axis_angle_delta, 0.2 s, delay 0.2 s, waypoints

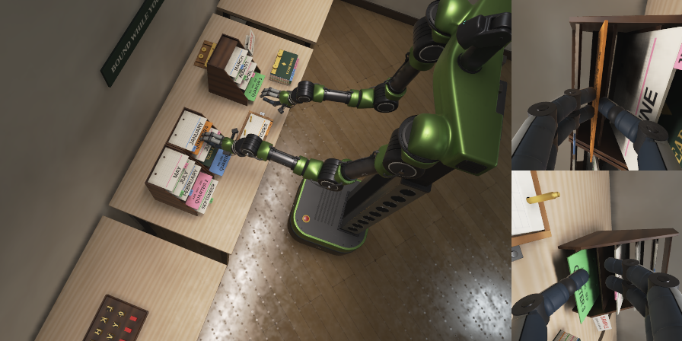R 596 -161 130, 91 -3 -42, 42 -2 91, 18, tips 0 -18 145, 12 17 146, -12 17 146. L 763 177 207, 99 -3 -17, -17 0 -99, 0, tips 0 9 146, 12 -8 147, -12 -9 147. Base. Camera 434 808 1723, 5 -35 -94, -94 -32 7

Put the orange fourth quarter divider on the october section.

right position: 4.7 -9.5 3.5; rotation: -0.01 -0.06 -1.00 1.0; gripper: 1.8; thumb: 0.0 0.0 0.0; index: 0.0 0.0 0.0; middle: 0.0 0.0 0.0
left position: -7.9 0.2 0.5; rotation: -0.04 -1.00 0.00 8.9; thumb: 0.0 -2.2 -1.3; index: 0.0 1.8 -0.9; middle: 0.0 1.8 -0.9
base: 0.0 0.0 0.0
